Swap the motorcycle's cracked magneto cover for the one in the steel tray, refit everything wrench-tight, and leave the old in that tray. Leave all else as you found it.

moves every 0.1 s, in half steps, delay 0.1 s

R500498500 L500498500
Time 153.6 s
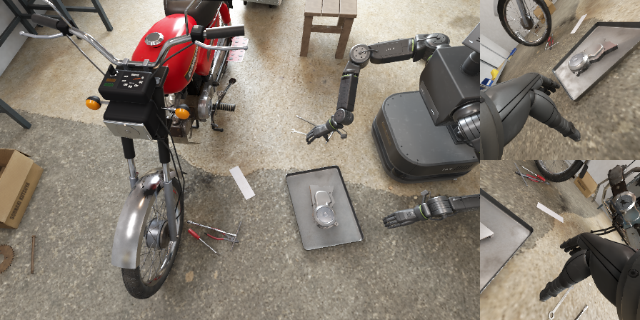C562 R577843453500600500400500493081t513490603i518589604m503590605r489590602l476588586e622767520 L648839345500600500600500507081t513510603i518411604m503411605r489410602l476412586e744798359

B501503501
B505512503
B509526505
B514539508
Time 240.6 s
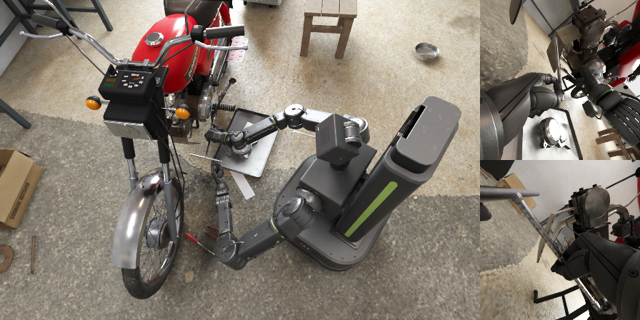C562 R434830455450578538420442513000t508536602i517528600m505538553r492537547l481535543e545797460 L456831419545494589587481455000t527434579i524406601m504467554r492468549l482469546e472802303

Rm500499501r500499501l501500501 L452428509i501503501
Rm500499502r500499502 L433448513
L420478515
L417508515i501499500
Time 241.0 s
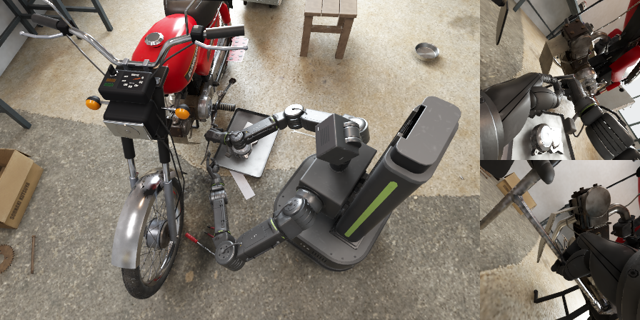C562 R434830455450578538420442513000t508537602i516530600m505538553r492536548l482535544e545797460 L451818420546494589587481454000t527434579i524409603m504467554r492468549l482469546e469795302

Rt509501501i500501501 L429538512
Rt509502500i500499500 L444560509i501497499
Rt509503500r500500499 L472578505i500498499
Ri500498499m500500499l500500499 L497584500i499498499
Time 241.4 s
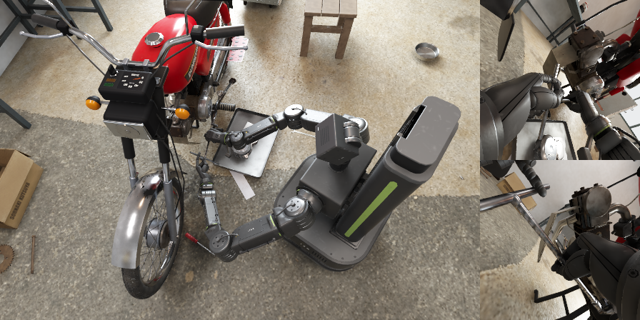C562 R434831455450578538420442513000t508537602i516530601m505537554r492536549l482535544e545797460 L438822422546493589587482454000t527434579i525410603m504467554r492468549l482469546e465791311

Rr500501498 L522574496i499497499
L535560493i498497499
L543538493
L542524492i499500500
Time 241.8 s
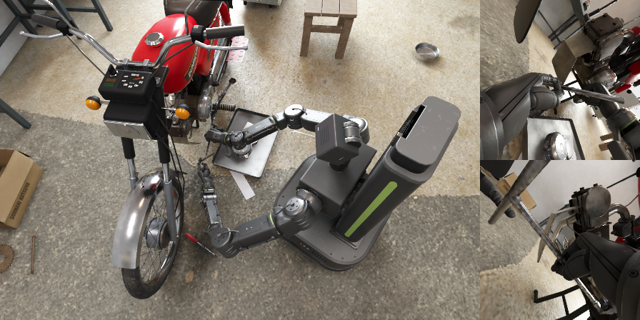C562 R434830455450578538420442513000t508536602i516530600m505538553r492536547l482535543e545797460 L439835422546493589587482454000t527434579i525407602m504467554r492468549l482469546e466798314

L538512493
L528506492i499502501
L514500481
L495500469503502497500i499503501
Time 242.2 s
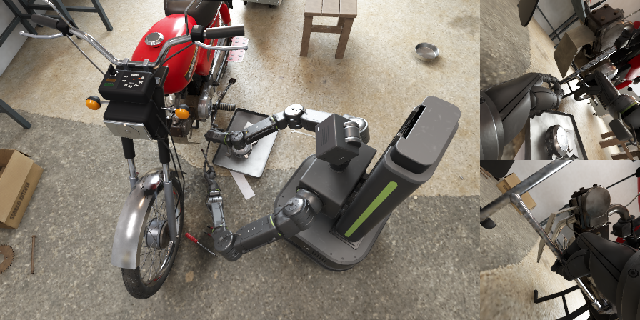C562 R434830455450578538420442513000t508536602i516530600m505538553r492536547l482535543e545797460 L445838420545494589587481454000t527434579i524406601m504467554r492468549l482469546e469801312

L466502478511510491500
L442504500522518484500
L425502522528526480500
L423502531530528478500i501499500
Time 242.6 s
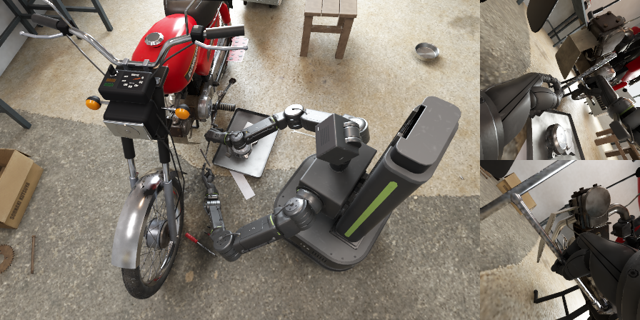C562 R434830455450578538420442513000t508536602i516530600m505538553r492536547l482535543e545797460 L441839417549487586584480450000t527434579i523408602m504467554r492468549l482469546e467799314

L434500530526526480500
L452500524520520483500
L473496516
hold
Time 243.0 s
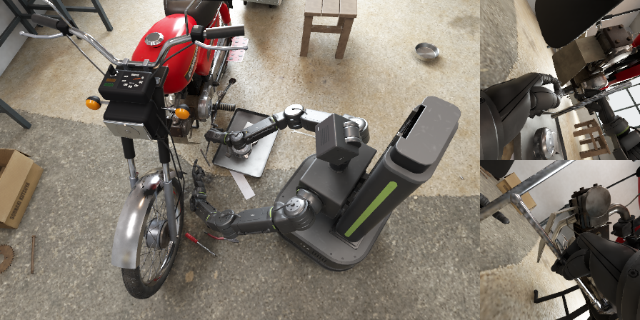C562 R434830455450578538420442513000t508536602i516530600m505538553r492536547l482535543e545797460 L430839421559468574573481434000t527434579i524407602m504467554r492468549l482469546e468805338

hold
hold
hold
Lt501499500i500499499
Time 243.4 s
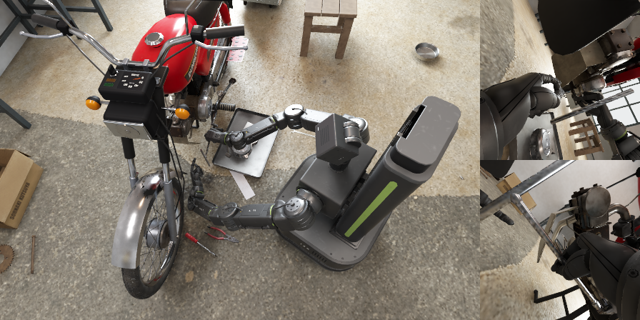C562 R434830455450578538420442513000t508536602i516530600m505538553r492536547l482535543e545797460 L428838422559465573571480433000t527434579i524407602m504467554r492468549l482469546e470807344

L501498498500500500500t508495498i499494497m500502512r500502503l500500501
Lt516490495i499483490m500483543r499497529l500501514
Lt517485490i498479486m499437549r496463551l494484537
L502498501t513483484i499480484m499406520r494415533l484446535
Lm499424494r494417508l484429511
